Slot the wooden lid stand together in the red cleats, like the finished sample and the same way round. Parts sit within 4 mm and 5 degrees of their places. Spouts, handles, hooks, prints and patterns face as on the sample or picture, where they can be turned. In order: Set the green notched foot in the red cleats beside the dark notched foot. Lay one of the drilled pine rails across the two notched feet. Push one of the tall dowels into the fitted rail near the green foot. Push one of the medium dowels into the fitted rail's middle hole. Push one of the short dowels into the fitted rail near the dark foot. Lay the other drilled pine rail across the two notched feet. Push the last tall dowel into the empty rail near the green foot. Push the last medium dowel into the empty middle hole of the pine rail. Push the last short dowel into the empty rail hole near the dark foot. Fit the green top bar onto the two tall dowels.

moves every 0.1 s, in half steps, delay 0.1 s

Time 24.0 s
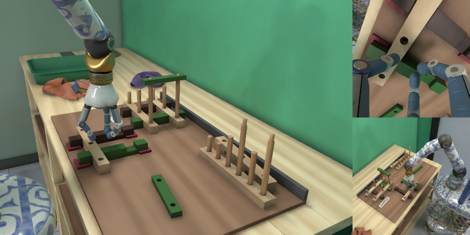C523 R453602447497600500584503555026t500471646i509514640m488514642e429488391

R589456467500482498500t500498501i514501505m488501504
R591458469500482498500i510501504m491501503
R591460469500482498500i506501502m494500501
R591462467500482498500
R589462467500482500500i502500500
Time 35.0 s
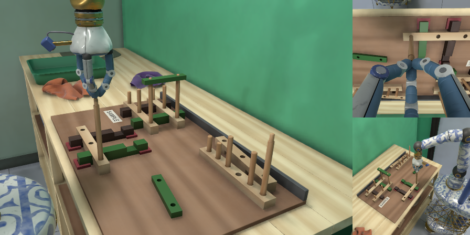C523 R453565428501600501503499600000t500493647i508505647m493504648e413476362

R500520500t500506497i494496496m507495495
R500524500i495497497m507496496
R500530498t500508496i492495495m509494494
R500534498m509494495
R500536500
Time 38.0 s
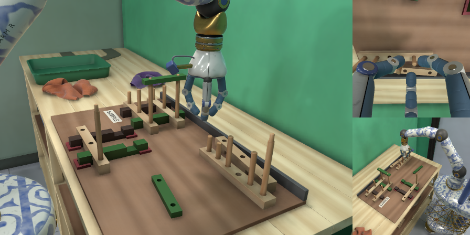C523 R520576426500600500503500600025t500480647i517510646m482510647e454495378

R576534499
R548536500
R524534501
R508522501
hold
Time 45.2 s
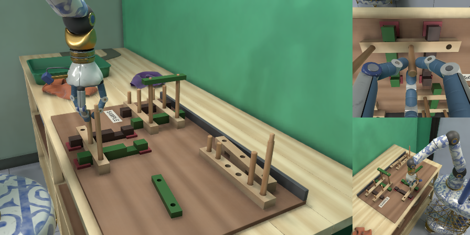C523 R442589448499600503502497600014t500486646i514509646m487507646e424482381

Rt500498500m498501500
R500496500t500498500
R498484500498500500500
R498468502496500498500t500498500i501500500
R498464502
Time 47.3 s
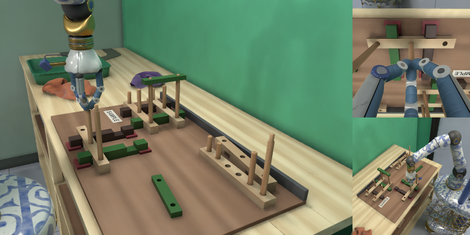C523 R441581449500600501502499600000t500493648i507504648m493504648e422481379

R500518500i494496497
R500524500t500505498
R500530500t500509496i490494494m511494494
R500532500i489493493m512493493
R500532500t500510495i488492492m513492492
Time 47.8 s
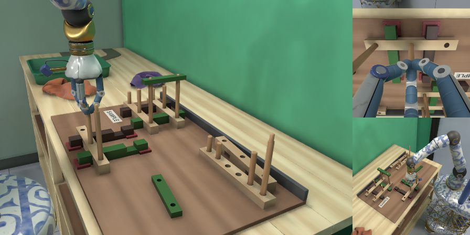C523 R441585449500600501502499600000t500494647i507504647m494504647e424482381

R500530500t500510495i486492492m514491492
R500530500t500511495i485491491m515490491
Rt500512494i484490490m516490490
R500518500i483489489m517489489
R500508498t500513493i482489488m518488488
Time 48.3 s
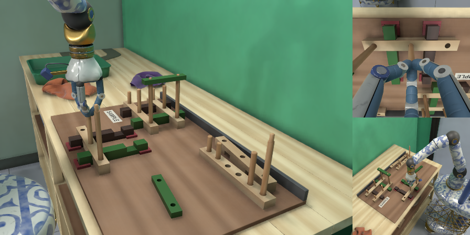C523 R441587449500600501502499600000t500495646i507505647m494505647e424482381

R500506500t500514492i481488487m519488487
Rt500515491i480488486m520487486
Rt500516491i479487485m521487485
Rt500517490i478487484m522486484
R500504498
R500498498t500509494i485491489m514491489
R502490500t500495498i500499496m500499496
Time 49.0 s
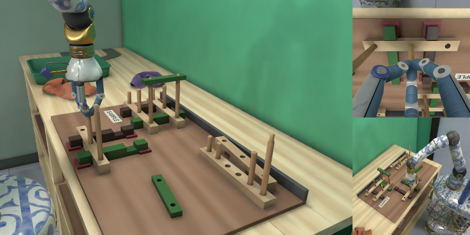C523 R441586449500600501502499600000t500495646i506504647m494504647e424482381

R514480500t500486500i511505499m489505499
R530472498500502500500t500486501i512506501m488506501
R560480497500504500500i510506502m490506502
R588492496500506500500
R604502494500506500500
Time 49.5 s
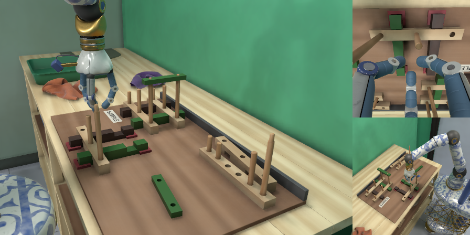C523 R451582448500600501504499600023t500480647i517509646m484509647e425482380

R608506495500506498500
R608510495500508498500
R608512495500508500500
R608512493500506500500
R608512493502506498500
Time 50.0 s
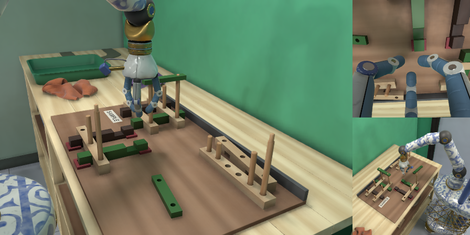C523 R480584447499600500511500599025t500480647i518510647m482510647e438488384

R606512494502506498500
R606512495500506498500
R606514495500506498500
R604518494500508498500
R592522493
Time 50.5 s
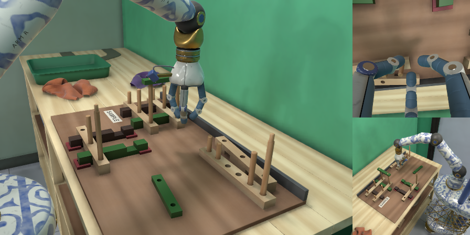C523 R510587445500600500517500599025t500480647i518510647m482510647e454500389

R578526497502504498500
R548532498502504498500
R522532499
R508520501
hold
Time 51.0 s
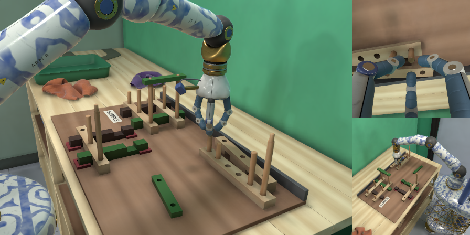C523 R524595445500600500520500598025t500480647i518510647m482510647e465513392

hold
hold
hold
R500518500
R500534498
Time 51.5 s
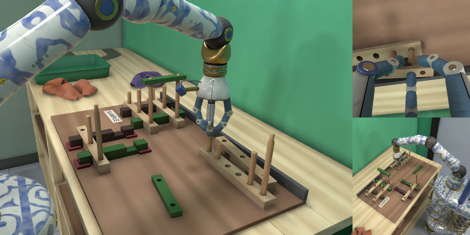C523 R524595445501600501520499598025t500480647i518510647m482510647e465514392

R500538500
R500530500
R500516500
hold
hold
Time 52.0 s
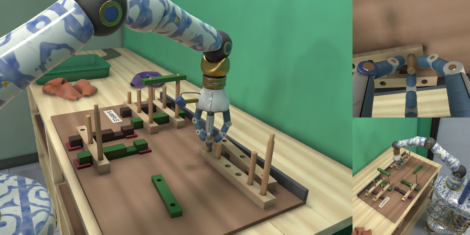C523 R525603445501600501520499598025t500480647i518510647m482510647e466516393

R500500500
Rt500503500i497499500m503498500
Rt500505500i495497500m505497500
Rt500505500
Rt500505500i495497500m505497500
Rt500505500i495497500m505497500
Rt500505500i495497500m505497500
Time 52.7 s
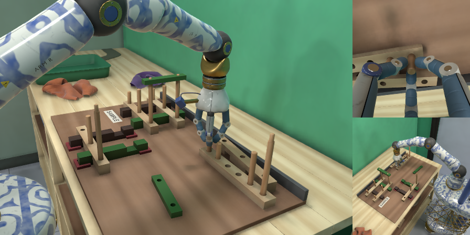C523 R525603445501600501520499598013t500486647i513507647m488507647e466516393

Rt500506497i493496496m508495495
Rt500515491i480489486m520488486
R500498500t500521486i474485478m527485478
R500480500t500518488i477487482m523487482
R498460500t500519488i475486481m525486481
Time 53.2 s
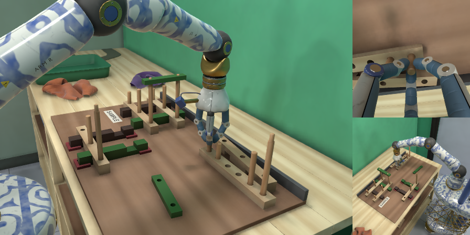C523 R525603445501600501520499598007t500489646i510506646m490505646e466516393

R486454502t500521486i473484478m528484477
R469458508500498500500t500524484i470482474m531483473
R438468517500496502500t500525483i469482472m531482472
R410476525500496502500m532482472
R396484526498494500500t500525483i468481471m532482471
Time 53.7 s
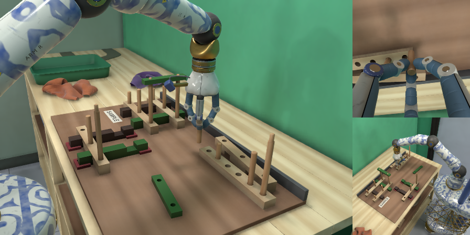C523 R515592447500600501518499598006t500489645i510506646m490505646e461508392

R394492527498494500500
R395496529500494500500t500526483
R395494529500494502500
R394494527500496502500
R395496529500496502500
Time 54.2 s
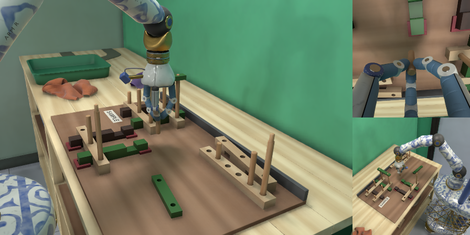C523 R486590455501600501513499599006t500489645i510506646m490505646e446496392

R397496528500494500500
R395496529500494500500
R395496529500494502500
R395496529500494502500
R395498529498494502500
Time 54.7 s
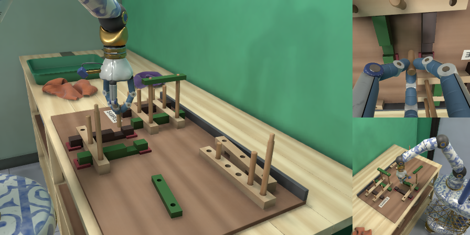C523 R457589463501600501508499600006t500489645i510506646m490505646e434491393

R396500526498494500500
R408506525500496500500
R422512521502496502500
R447520514
R473524507500498500500
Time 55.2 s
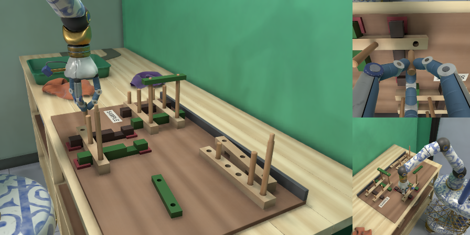C523 R432591469500600501503499600006t500489645i510506646m491505646e425490397

R488516503t500525483m533483471
hold
R500500498
hold
hold
R500504498502500500500
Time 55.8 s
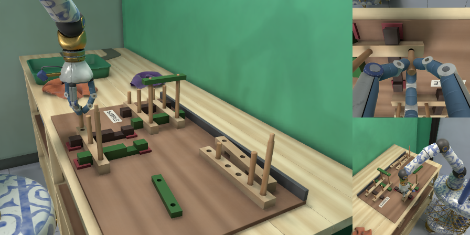C523 R430594470500600501503499600006t500489645i510506646m491505646e424491399

R500510498504500498500
R500512498504500498500
R500512498
R500514500
R500514500
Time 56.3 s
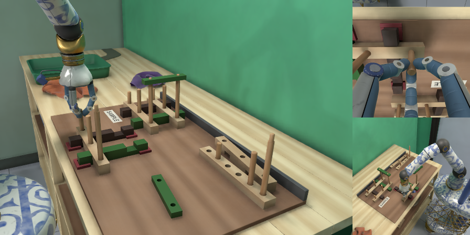C523 R429597470502600503503497600006t500489645i510506646m491505646e424491399

R500510500
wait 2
Rt500514493i481489488m519490488
Rt500500501i499500500m501500500
Rt500499500i501500500m499500500
Rt500499500i501501500m499501500
Rt500498499i501501499m499501499
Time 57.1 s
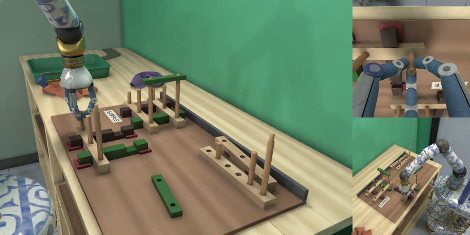C523 R430598470502600503503497600010t500487646i512507646m489506646e424492400

Rt500498499i501501499m498501499
Rt500498499i502501499
hold
R500490500t500499501i501501501m498501501
R500474500498500502500t500498501i501501501m498502501
R500464502t500498501i501501501m498502501
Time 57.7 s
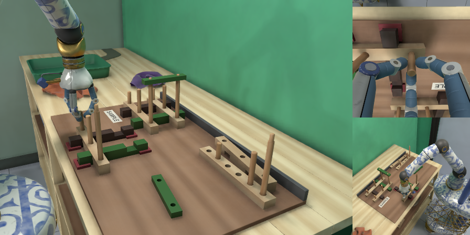C523 R430598470502600503503497600015t500484645i514508645m487507645e424492400

R502466502496500502500t500498501m498501501
R502478500
R500490500i501500500
hold
hold
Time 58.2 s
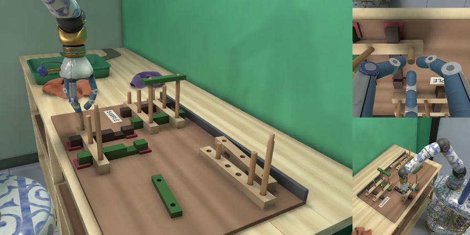C523 R430591470500600501503499600020t500482647i515509646m485509647e424491398

hold
Rt500505500i497498500m505497500
hold
Rt500505500i496498501m505497500
Rt500505500i496498501m505497500
Rt500505500i496498500m505497500
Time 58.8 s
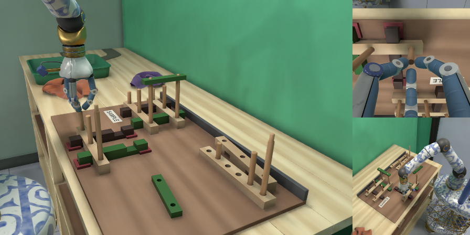C523 R430591470500600501503499600011t500487647i513507647m489506647e424491398

Rt500505500i495497500m505497500
Rt500505500i495497500m505497500
Rt500505500i495497500
R500502500t500502499i497498499m503498498
R502508500t500506497i493496496m508495495
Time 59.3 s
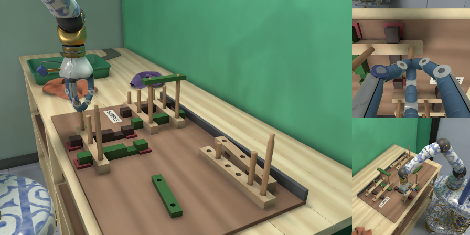C523 R430591470500600501503499600000t500493648i508505648m493504648e424491398

R502516500m507495496
R500520500m507496496
R500528500t500508496i490494494m511493494
R500534500t500509496i489493494m512492493
R500532500t500510495i488493493m513492492
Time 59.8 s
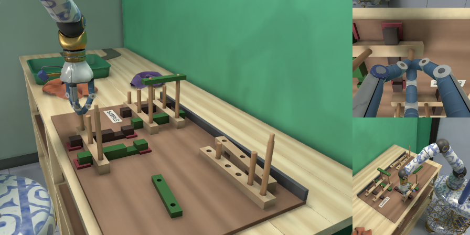C523 R430595470500600501503499600000t500493647i507504647m494504648e425492399

R500530500t500509496i489493494m512492493
R500532500t500507497i491495495m510493494
Ri491494495
R500526498
R500514498
R500508500
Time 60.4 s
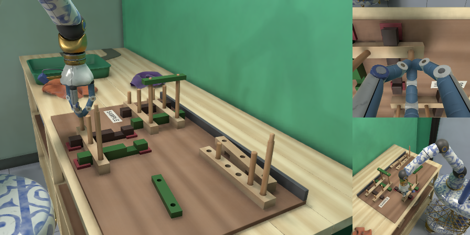C523 R430596470500600501503499600000t500494646i507505647m494504648e425492400

R500506500
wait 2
R500500500t500502499i496497497m506496497
R502490500t500481502i514507501m486507501
R506466497500502500500t500465502i534519501m470516501
R512446497500506500500t500456499i539522500m460523499
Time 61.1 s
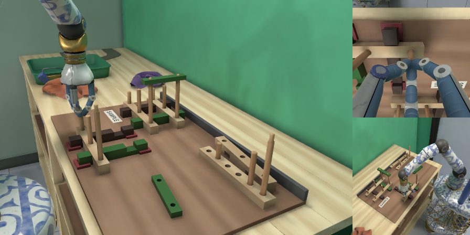C523 R430595470500600501503499600002t500491647i508505647m493504648e425492399

R529444493500512500500i531518498m467519498
R551456488500518500500t500482498
R576474479500524500500t500493499
R592494475500530500500
R600506476500532500500
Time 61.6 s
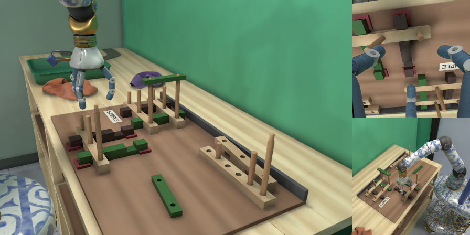C523 R441583467500600501516499599093t500446647i548527646m453527647e426488393

R602512476500532500500
R601514472500532498500
R601514472500532498500
R602514474500530500500
R604516474500530500500
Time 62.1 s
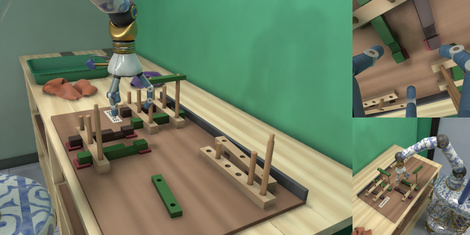C523 R468586460500600501545499589095t500445647i548528646m452528646e435491393

R602514474500532498500
R600514474500532498500
R602514474500532498500
R602514474500532500500
R600514474500532500500
